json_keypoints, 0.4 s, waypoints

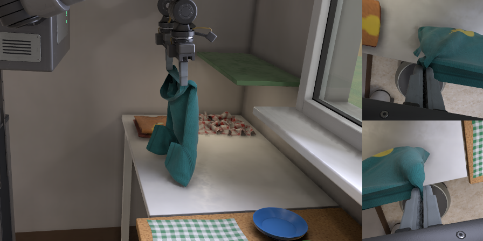R 495 -64 1089, 10 1 -100, 10 -100 0, 5. L 473 153 1089, 9 1 -100, 9 -100 0, 3. Base. Camera 316 -1285 1386, 14 94 -32, 99 -12 8
{"right": {"points": [483.3, -65.6, 1208.8, 493.7, -52.0, 1089.4, 496.1, -76.5, 1089.4]}, "left": {"points": [462.3, 152.2, 1208.2, 473.9, 141.9, 1088.7, 471.9, 164.6, 1088.7]}, "base": [0.0, 0.0, 0.000]}

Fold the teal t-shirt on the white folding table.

{"right": {"points": [469.5, -67.2, 1230.6, 480.3, -54.6, 1111.2, 482.5, -77.0, 1111.2]}, "left": {"points": [447.3, 150.3, 1230.8, 459.7, 140.0, 1111.3, 457.7, 163.2, 1111.4]}}
